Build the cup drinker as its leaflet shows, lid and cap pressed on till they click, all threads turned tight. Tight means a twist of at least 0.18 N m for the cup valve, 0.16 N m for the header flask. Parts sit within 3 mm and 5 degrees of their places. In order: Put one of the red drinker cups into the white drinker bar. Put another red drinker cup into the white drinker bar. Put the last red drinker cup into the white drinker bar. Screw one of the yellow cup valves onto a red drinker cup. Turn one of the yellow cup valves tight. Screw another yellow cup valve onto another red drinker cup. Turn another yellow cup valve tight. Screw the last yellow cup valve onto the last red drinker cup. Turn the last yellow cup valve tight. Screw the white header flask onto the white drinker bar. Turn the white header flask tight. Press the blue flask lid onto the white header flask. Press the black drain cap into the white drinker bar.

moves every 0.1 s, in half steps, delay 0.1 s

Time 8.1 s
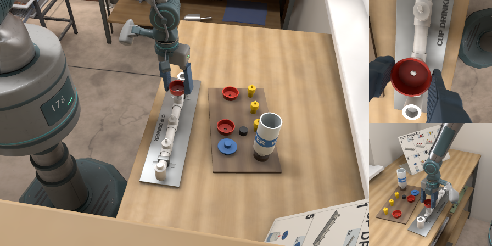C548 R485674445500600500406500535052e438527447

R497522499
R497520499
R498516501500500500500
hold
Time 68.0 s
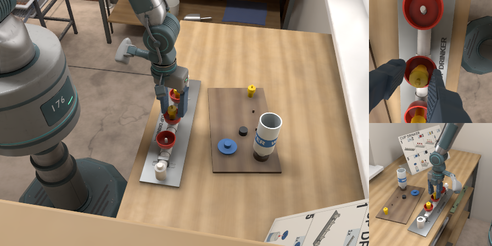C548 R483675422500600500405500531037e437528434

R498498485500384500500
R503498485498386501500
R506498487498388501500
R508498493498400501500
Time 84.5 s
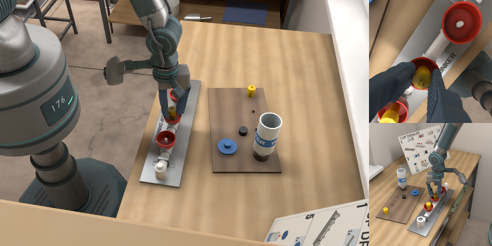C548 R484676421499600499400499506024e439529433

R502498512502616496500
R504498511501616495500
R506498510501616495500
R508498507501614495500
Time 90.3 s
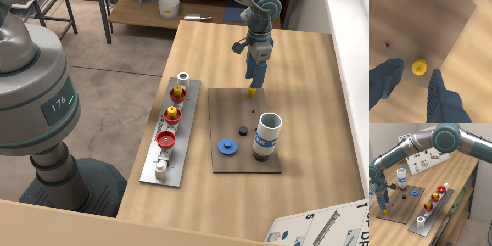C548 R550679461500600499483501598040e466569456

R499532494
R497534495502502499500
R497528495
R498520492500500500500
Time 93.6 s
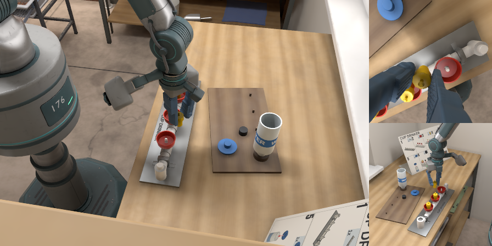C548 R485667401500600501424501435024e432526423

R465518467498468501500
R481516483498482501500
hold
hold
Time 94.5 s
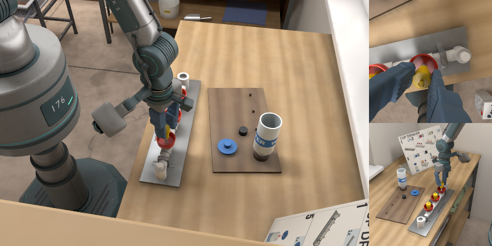C548 R481670396500600501435500424024e432527420

hold
R499498503
hold
hold
R497508502
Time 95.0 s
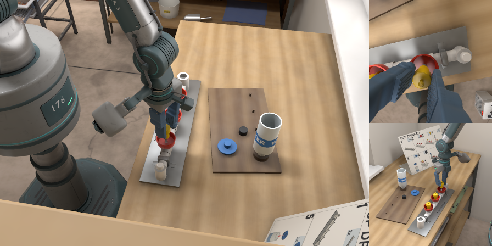C548 R481670396500600501435500424024e432527420

R497518502497500499500
R499522503
R499518503
R498508501
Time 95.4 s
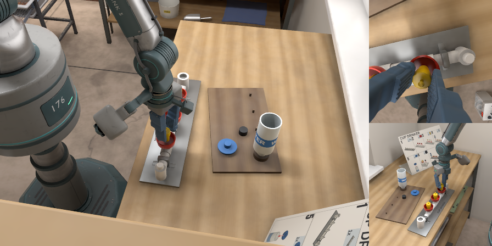C548 R481674396500600499435499424024e435530419

hold
hold
R496500505502536499500
R493500508502574499500
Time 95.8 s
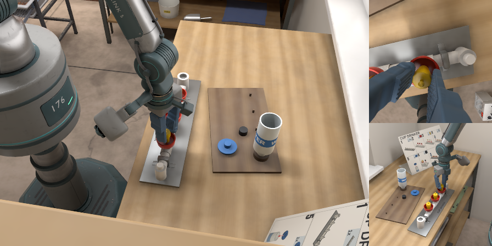C548 R481674396500600500433500426024e435530419

R493500511502598499500
R495500512501608497500
R496500514501614497500
R499500514502616496500
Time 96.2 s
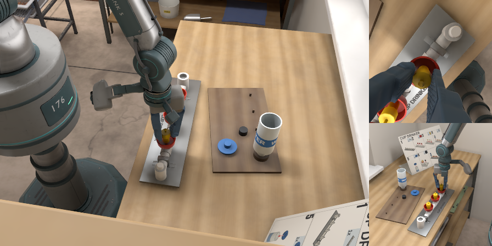C548 R480674399499600499400499501024e435529420

R502500512502616496500
R505500513502616496500
R506500510501616495500
R508500509501616495500
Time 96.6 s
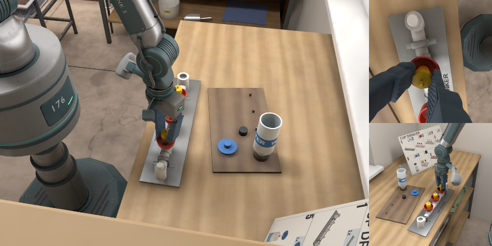C548 R481675401498600499436500577024e436529422

R510500506500616496500
R509500504500616496500
R510500501499616494500
R511500499498618497500
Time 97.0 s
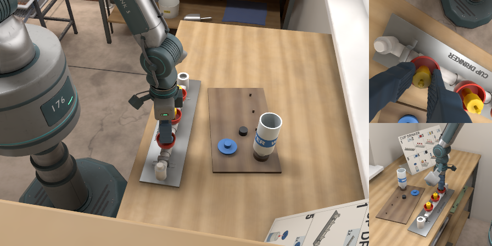C548 R483675402500600500517500599024e436530422

R509500495499618498500
R506500494499616498500
R505500493497616499500
R502500492499616498500
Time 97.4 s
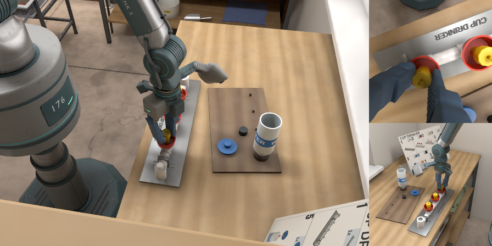C548 R486675400500600500586500550024e437531421

R500500491499616498500
R499500489497616499500
R494500490497616499500
R492500491499614498500
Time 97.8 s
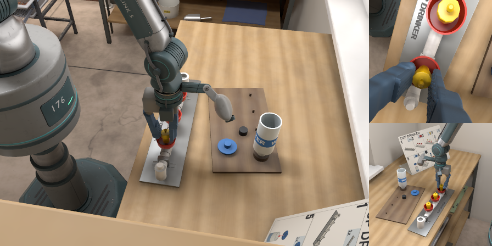C548 R486675398500600500597500477024e437532420

R492500493500602500500
R493500495498582501500
R495500499498548501500
hold
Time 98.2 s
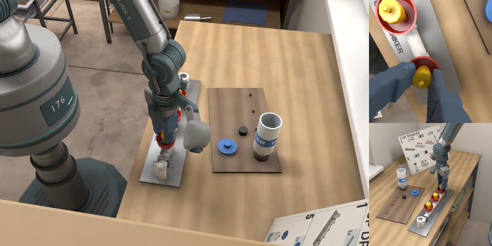C548 R485675396500600500560500420024e437531419

hold
hold
R498500501500500500513
hold
hold
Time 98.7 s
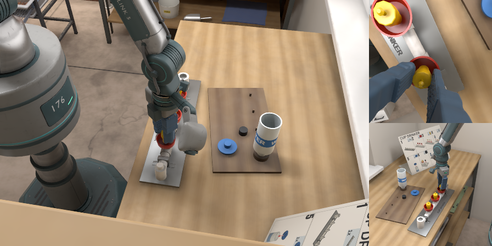C548 R485675396500600500559500419028e437532419

hold
R500498504500480500500
R506496503500446500500
R508496507498416501500
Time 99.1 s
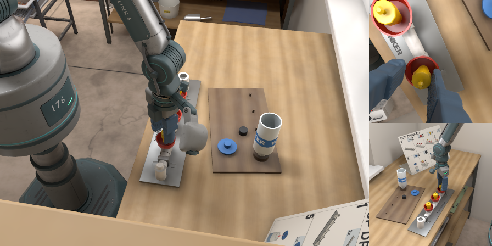C548 R485675396500600500563500423037e437532419

R509496511498396501500
R504496516500386500500
R501498518500384500500
R498498517500386500500
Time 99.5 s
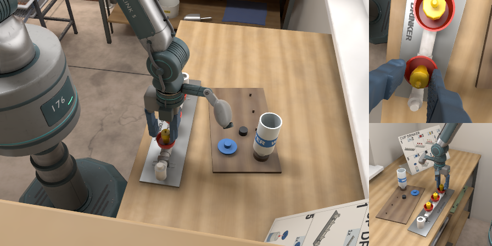C548 R487675398499600499599501484037e438532420

R496498516500386500500
R490496515501384502500
R486496512501384502500
R484498509501386502500
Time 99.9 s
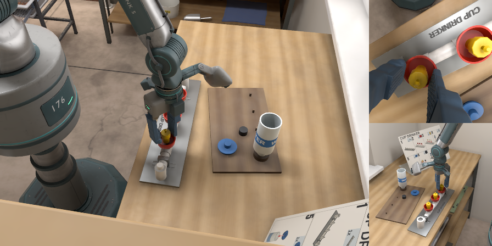C548 R486675402500600499568501573037e437531423

R482498505501386502500
R483498503501386502500
R482498501501384502500
R482498497501384502500
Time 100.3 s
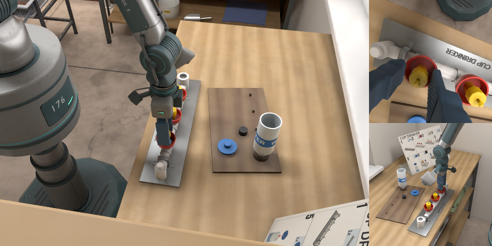C548 R483675403500600499500501600037e436530423

R484498493500386500500
R485498490498386501500
R489496488498384501500
R492496486499384503500
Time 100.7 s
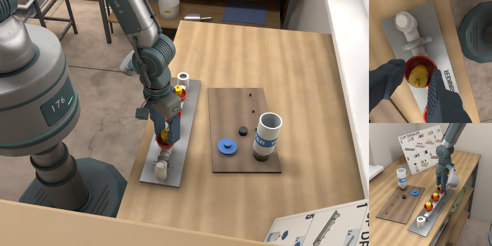C548 R480675401501600500424501565037e435529421

R496498484499386503500
R498500485498386501500
R502498487498384501500
R506496490498392501500
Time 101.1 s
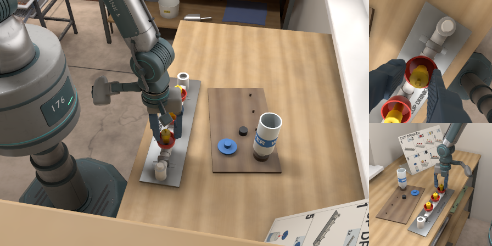C548 R479675398500600500404500473037e434529419

R508498493498408501500
R507498496498436501500
R503498501500470500500
hold
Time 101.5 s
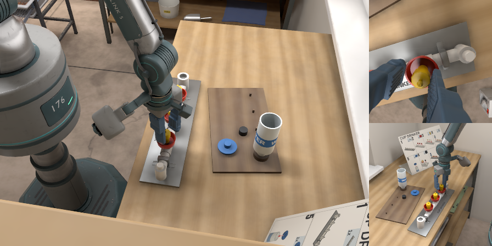C548 R481675396499600500435500424037e435530419

hold
hold
R498498501499502498463
hold
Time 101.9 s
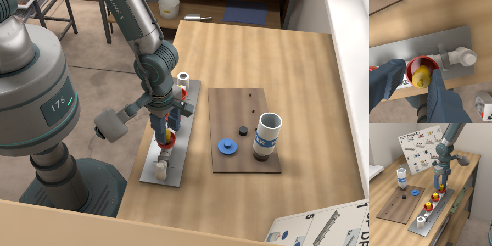C548 R481675396500600500436500423037e435530419

R498498501500500500500
hold
hold
hold
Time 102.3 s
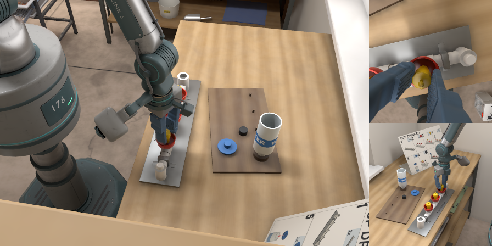C548 R481675396500600500435499424024e435530419

R497498502502520499500
R494498506502554499500
R493498508502584499500
R493498511501602497500
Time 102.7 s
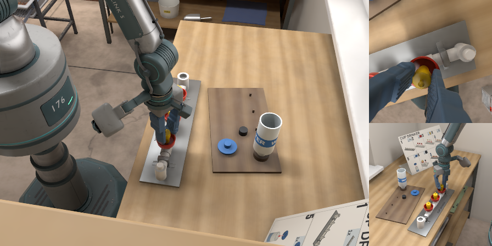C548 R480675397499600499418499443024e435530419

R495498512501612497500
R496498514502616496500
R499498514502616496500
R502498512502614496500
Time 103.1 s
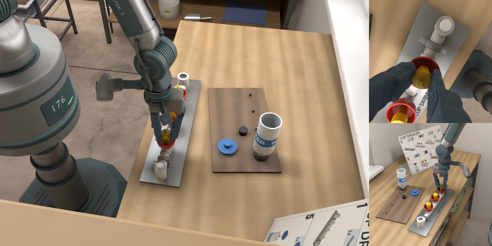C548 R480675399499600499403499524024e435529421

R504498511501614495500
R506498510501616495500
R508498509500616496500
R508498507500616496500
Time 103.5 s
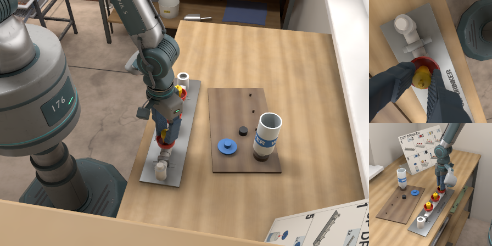C548 R481675401499600500445500584024e436530421

R509498504500616496500
R510498501498616497500
R508498498498614497500
R507498496498614497500
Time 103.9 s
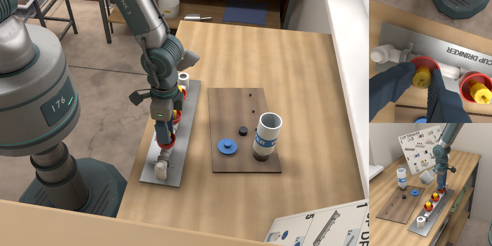C548 R484675402499600500529500596024e437531422

R506498494499616498500
R505498493499616498500
R502498492497616499500
R500498491500616500500
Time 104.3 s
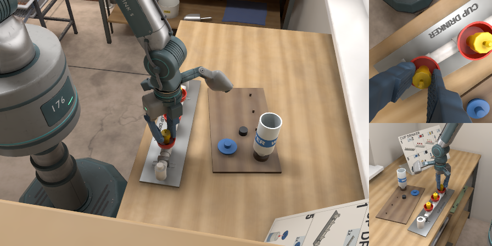C548 R486675400500600500595500531024e437532421

R497498490499616498500
R495498491497616499500
R493498492500608500500
R493498495500592500500
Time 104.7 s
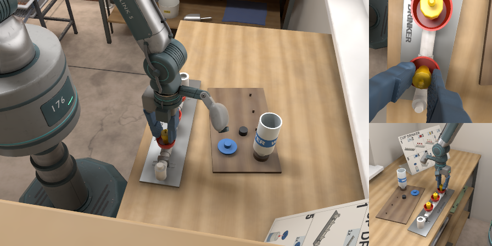C548 R486675397500600500590500457024e437532420

R494498497498564501500
R497498499498530501500
R498498501
R498498501500500500500
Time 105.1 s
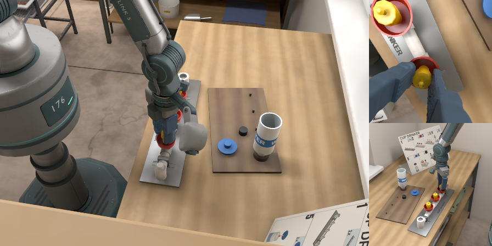C548 R485675396500600500559500419024e437532419

hold
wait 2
R498498501500500500513
hold
hold
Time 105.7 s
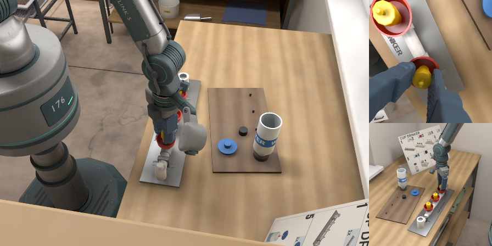C548 R485675396500600500559500419025e437532419

hold
hold
hold
R502498503500482500500
R506498503500448500500
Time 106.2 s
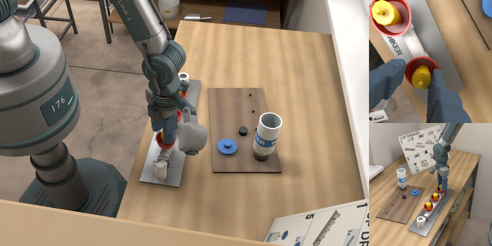C548 R485675396500600500560500420037e437532419

R508498507500416500500
R507498512500396500500
R504498516500386500500
R500496516500384500500
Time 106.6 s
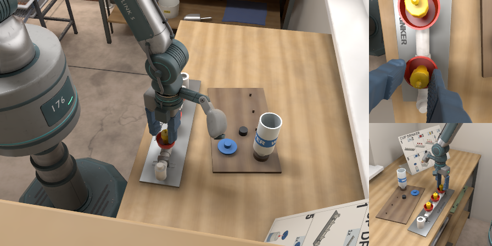C548 R486675397499600500593500463037e438532420

R497496515500384500500
R493498516500386500500
R490498515500386500500
R489496513500384500500
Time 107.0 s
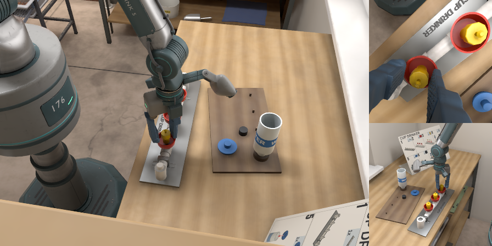C548 R486675401500600499583501556037e438531422

R485496511501384502500
R483498507501386502500
R483498503501386502500
R481498499501386502500
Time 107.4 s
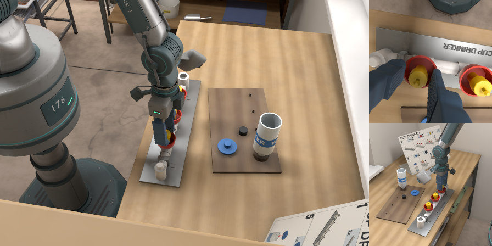C548 R483675403501600499511501599037e436530422

R482498497498384501500
R484498493498384501500
R485498490499384503500
R489498488499386503500
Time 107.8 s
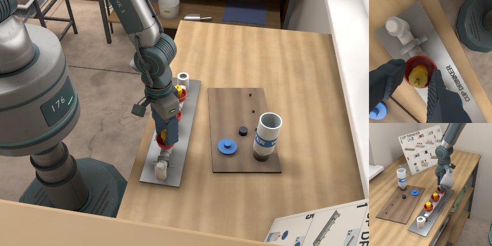C548 R480675402501600499431501572037e435529421

R492498486499386503500
R494498485498386501500
R498498485500384500500
R504496486500384500500
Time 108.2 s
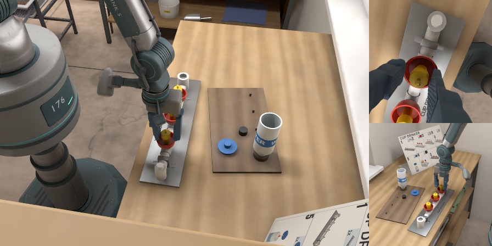C548 R479675399500600500400500495037e434529419

R507496489498392501500
R508498493498408501500
R505498497498436501500
R502498499497472499500
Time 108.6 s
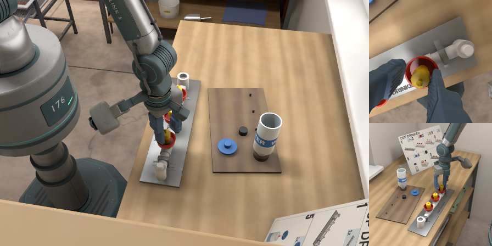C548 R481675396500600501430500428037e435530418

hold
R498498504500500500500
hold
R498498501
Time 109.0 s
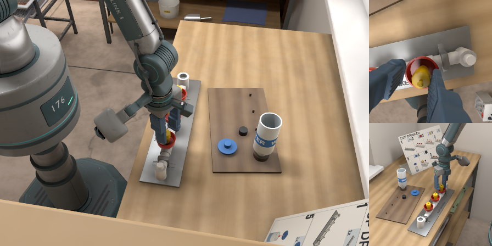C548 R481675396500600500436500423037e435530419

hold
R498498501500502500463
hold
hold
hold
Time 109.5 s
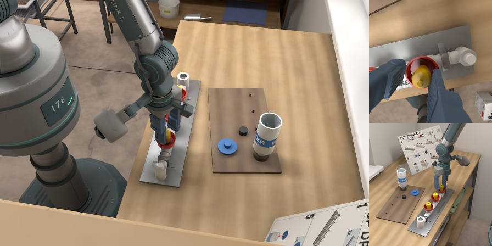C548 R481675396500600500435500424025e435530418

hold
hold
R497498502501518497500
R494498506501552497500
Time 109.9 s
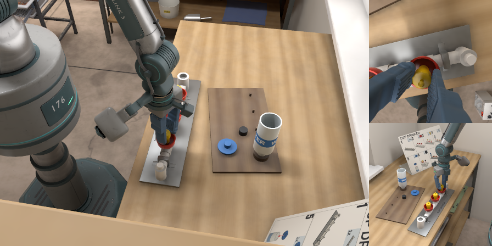C548 R481675396499600500435499424023e435530419

R493498508501584497500
R493498511502604496500
R495498512502612496500
R498498513502614496500
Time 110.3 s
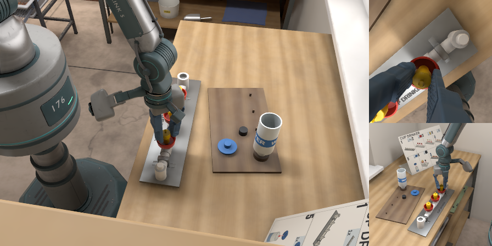C548 R480675398500600499402499480023e435530420

R501498513502616496500
R502498512502616496500
R504498511501616495500
R506498510501614495500
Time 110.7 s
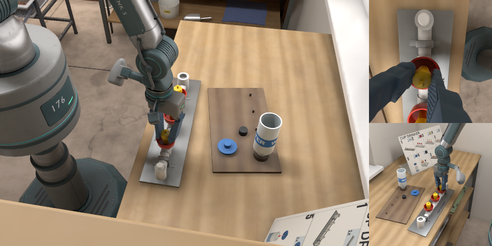C548 R480675400498600499415499553023e436530421

R507498508501614495500
R508498507500616496500
R509498504498616497500
R509498500498616497500
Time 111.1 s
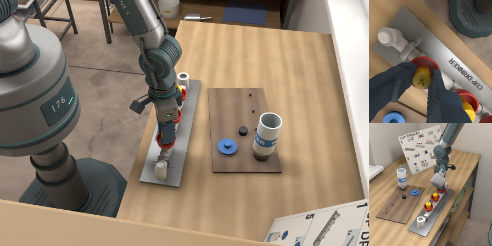C548 R483675402499600500496500600023e437531422

R508498498498616497500
R507498496496616498500
R506498494497616499500
R505498493499616498500
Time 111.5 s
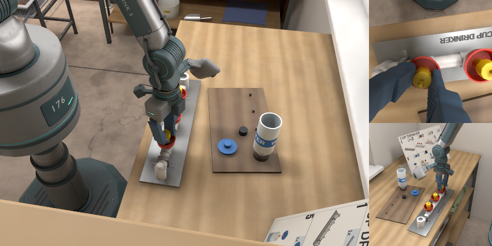C548 R485676401500600500574500567023e438531421

R502498492499616498500
R500498491497616499500
R497498490497614499500
R495498491500614500500
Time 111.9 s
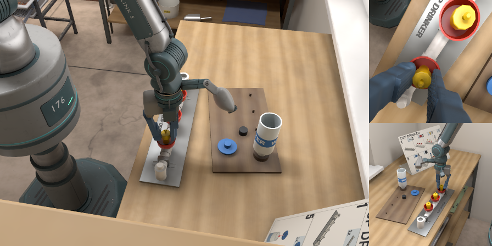C548 R486676398500600500599500487023e438532420

R493498492500608500500
R493498495500594500500
R494498497498564501500
R497498499498530501500
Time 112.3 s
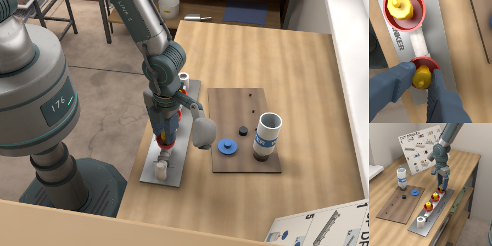C548 R485676396500600500565500424023e437532419

hold
hold
R499498503500500500514
hold
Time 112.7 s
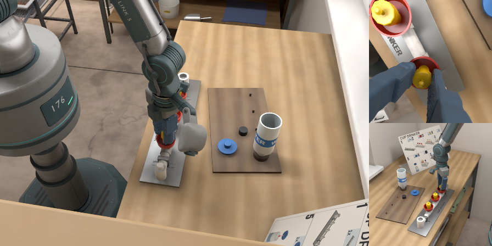C548 R484676396499600500559500419023e437532419

hold
hold
R499498503500494500500
R504498502500464500500
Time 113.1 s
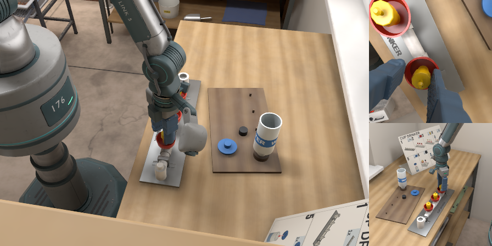C548 R485676396500600500559500419037e437532419

R507496505500430500500
R508496509500404500500
R505498513500390500500
R502498515500384500500
